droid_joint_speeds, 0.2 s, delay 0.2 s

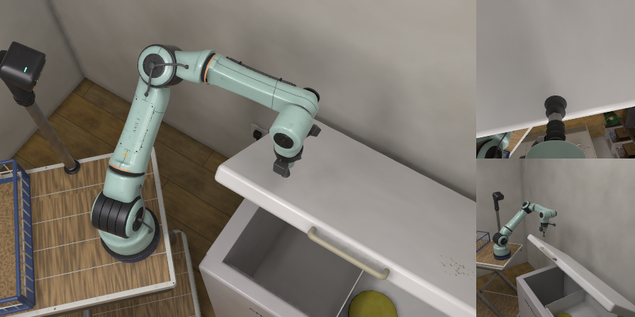R joints -58 50 -95 96 44 89 96, 710 -95 1260, -5 -9 -100, 70 -71 3, 40. Camera 511 -693 2568, 6 45 -89, 98 -21 -4

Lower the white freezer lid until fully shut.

[0.05, 0.23, 0.10, -0.05, -0.24, 0.07, 0.03, 0.00]
